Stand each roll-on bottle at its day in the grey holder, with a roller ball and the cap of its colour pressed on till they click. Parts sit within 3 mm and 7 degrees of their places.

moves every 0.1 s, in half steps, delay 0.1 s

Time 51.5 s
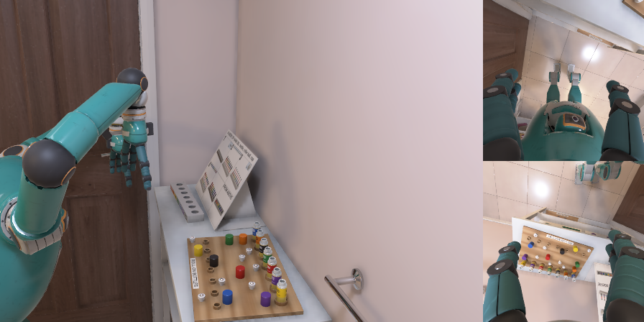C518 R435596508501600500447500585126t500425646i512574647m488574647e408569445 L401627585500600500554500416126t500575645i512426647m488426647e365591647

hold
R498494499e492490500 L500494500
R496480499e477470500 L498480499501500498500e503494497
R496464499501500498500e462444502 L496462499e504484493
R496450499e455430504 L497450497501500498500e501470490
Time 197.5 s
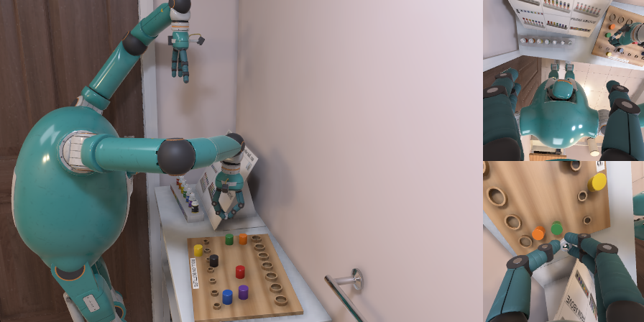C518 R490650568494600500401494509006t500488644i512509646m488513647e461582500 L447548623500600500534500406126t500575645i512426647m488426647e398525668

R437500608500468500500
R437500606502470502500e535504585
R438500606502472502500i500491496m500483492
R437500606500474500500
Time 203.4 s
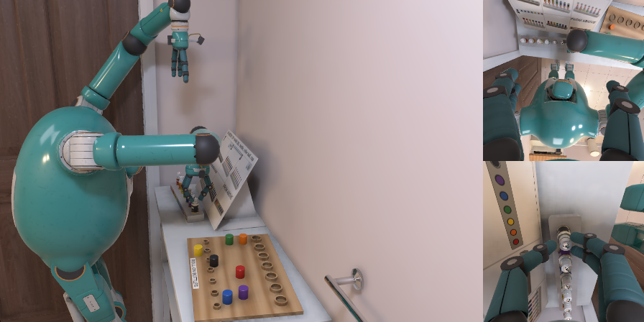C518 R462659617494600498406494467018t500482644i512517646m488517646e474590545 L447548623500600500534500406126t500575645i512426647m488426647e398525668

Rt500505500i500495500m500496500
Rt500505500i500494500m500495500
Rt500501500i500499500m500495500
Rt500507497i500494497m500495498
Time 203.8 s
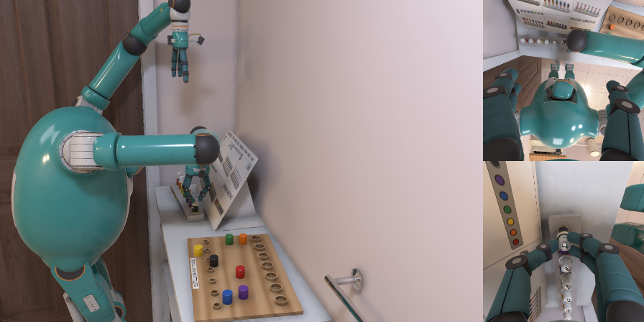C518 R462659617494600498406494467012t500485646i512513647m488514647e474590545 L447548623500600500534500406126t500575645i512426647m488426647e398525668

R500502500t500514494i500489495m500490496
Rt500517491i500487494m500489494
Rt500516492m500489495
Rt500516492i500487494m500488495
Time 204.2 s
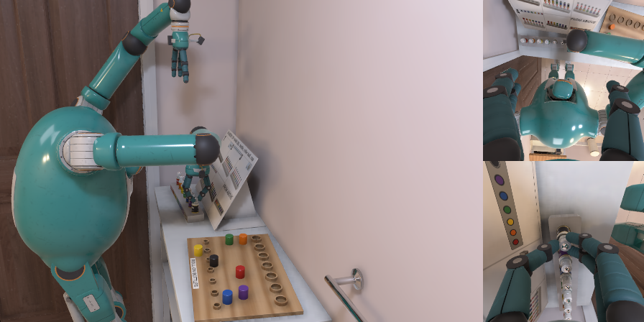C518 R462659617494600498406494467008t500487645i512511646m488512646e474590545 L447548623500600500534500406126t500575645i512426647m488426647e398525668

Rt500516493i500486494
Rm500487495
hold
Rt500517492i500485494m500486494
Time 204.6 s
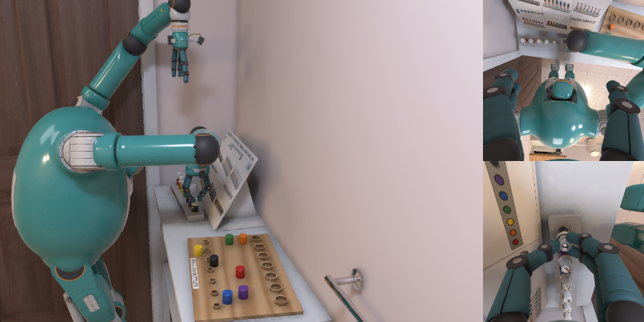C518 R462659617494600498406494467008t500487645i512511646m488512646e474590545 L447548623500600500534500406126t500575645i512426647m488426647e398525668

R500504500t500518492
R500506500
R500508500
R500510500
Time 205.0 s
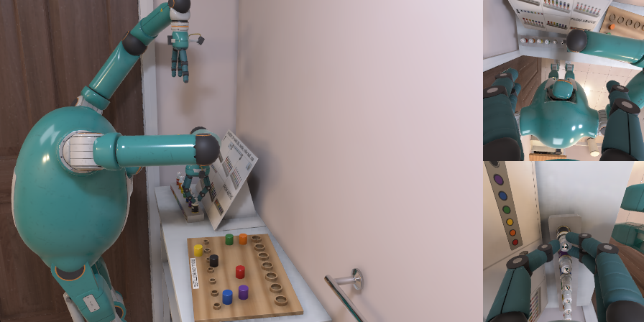C518 R462659617494600498406494467007t500487645i512511646m488512646e474591545 L447548623500600500534500406126t500575645i512426647m488426647e398525668

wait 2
R500506500t500513494i500489496m500489496
R500504500t500505499i500496499m500496499
R500502500t500499500i500501500m500501500
R500502500t500498500i500502500m500502500
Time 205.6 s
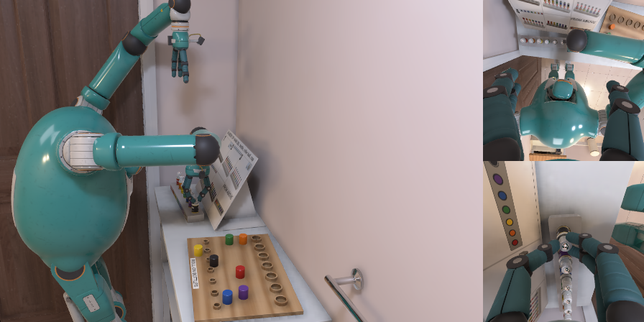C518 R462660617494600498406494467009t500487645i512512647m488513646e474591546 L447548623500600500534500406126t500575645i512426647m488426647e398525668

R500500500t500497500i500503500m500503500
R500496500t500501500i500499500m500499500
R500482496t500496500i500505500m500504500
R506468485t500490500i500511500m500510500
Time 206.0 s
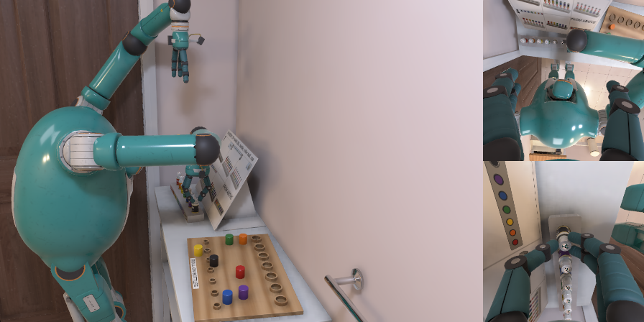C518 R462658617494600498406494467014t500484645i512515647m488516647e474590545 L447548623500600500534500406126t500575645i512426647m488426647e398525668

R522468450t500489500e498472449
R536478414t500493500m500506500
R547490391
R550498381m500501500
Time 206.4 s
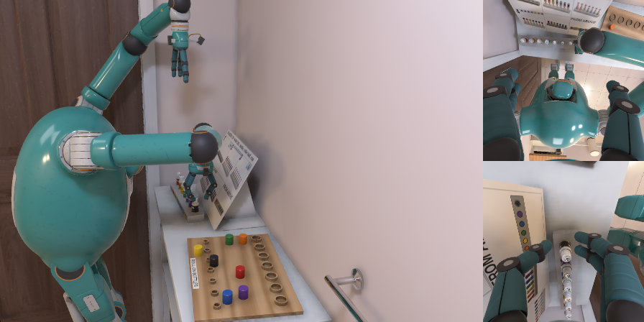C518 R467653604494600498406494467034t500474645i512525647m488524647e473586535 L447548623500600500534500406126t500575645i512426647m488426647e398525668

R552500379
R552500379
R552502379
R552502377e448482411
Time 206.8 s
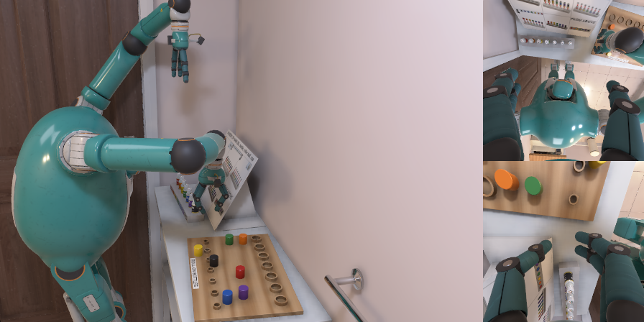C518 R480653574494600498406494467034t500474645i512525647m488525647e464584504 L447548623500600500534500406126t500575645i512426647m488426647e398525668

R552502377
R552500379
R552502379
R554502379
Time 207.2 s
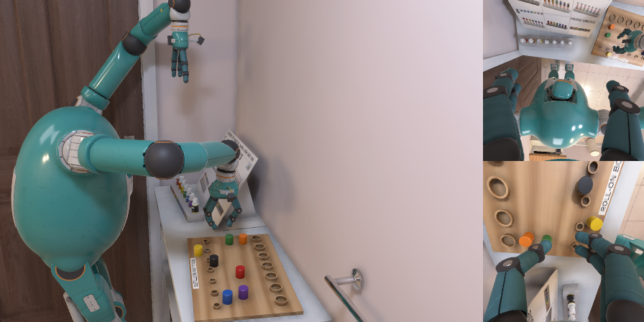C518 R491653547494600498406493467034t500474645i512525647m488525647e452581489 L447548623500600500534500406126t500575645i512426647m488426647e398525668

R552508379
R550514383
R541526402
R533538425
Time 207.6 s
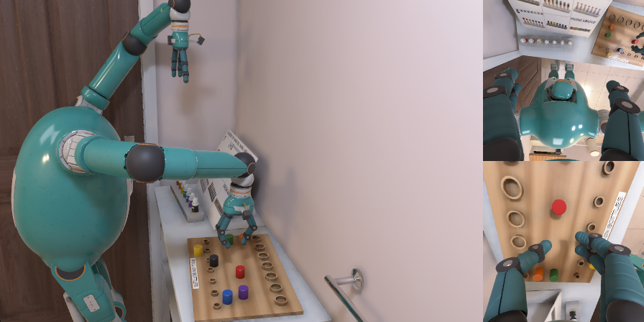C518 R500655525494600498406493467034t500474645i512525647m488525647e446580483 L447548623500600500534500406126t500575645i512426647m488426647e398525668

R521538456
R510530481500500498500
R502516496
R500506500
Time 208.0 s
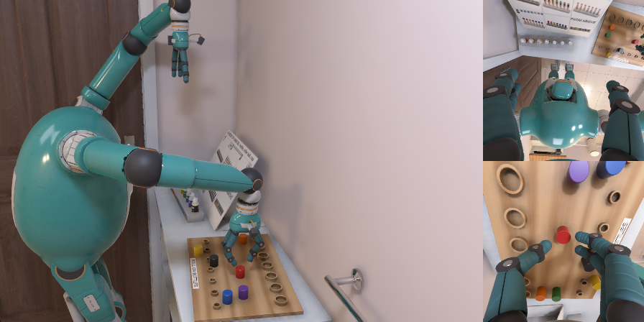C518 R504662516494600498406494467034t500474645i512525647m488525647e446583482 L447548623500600500534500406126t500575645i512426647m488426647e398525668

hold
hold
R498512502e506496505
R498522502
R500528502
